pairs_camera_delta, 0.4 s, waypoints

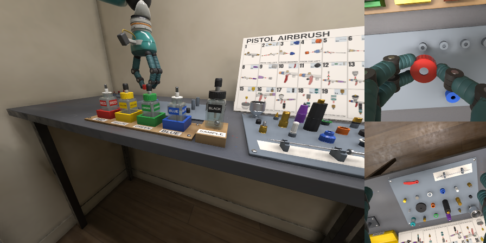R 245 -149 4, 0 94 35, -83 -20 53, 126, tips 0 -75 146, 12 74 147, -12 74 147. L -122 -129 417, 0 94 35, -87 -17 46, 23, tips 0 20 145, 12 -19 147, -12 -20 146. Base. Head 34 20. Camera 121, 0 -94 -35

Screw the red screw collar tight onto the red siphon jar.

R: position x=+0 y=+0 z=+0 rotation rx=+0.0 ry=+0.0 rz=-0.1 | L: position x=-81 y=-9 z=-68 rotation rx=-0.4 ry=-38.1 rz=-13.7 grip=-15 thumb thumb_x=+0 thumb_y=-21 thumb_z=-9 index index_x=+0 index_y=+16 index_z=-6 middle middle_x=+0 middle_y=+15 middle_z=-5 | base forward=+0 left=+0 turn_left=+0.0
